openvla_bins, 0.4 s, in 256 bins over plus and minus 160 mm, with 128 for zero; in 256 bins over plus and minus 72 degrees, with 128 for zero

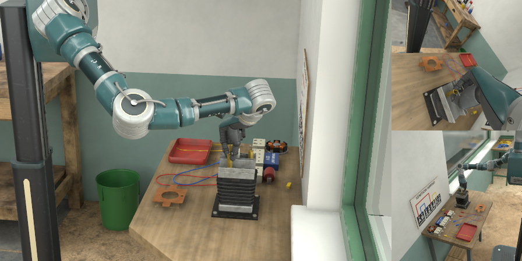R 95 67 1639, 1 93 37, -49 -32 81, 2, tips 16 35 124, 16 58 125, 7 45 63, -10 43 56, -22 42 51. Base. Camera 829, 0 -93 -36

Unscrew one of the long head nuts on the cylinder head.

128 128 128 128 183 149 10 127 115 132 126 140 132 128 128 128 128 128 128 128 128 128 128 128 128
